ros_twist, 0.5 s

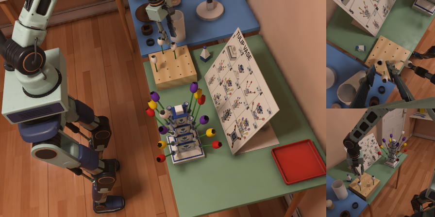R 549 202 144, 14 -11 -98, -70 -71 -2, 38. Base. Camera 437 -905 1212, 1 57 -82, 97 -20 -13

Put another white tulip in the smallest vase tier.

twist: {linear: {x: 0.015, y: -0.006, z: -0.089}, angular: {x: -0.01, y: -0.01, z: -0.02}}
gripper: {position: 0.038}
cmd_vel: {linear: {x: 0.000, y: 0.000}, angular: {z: 0.000}}
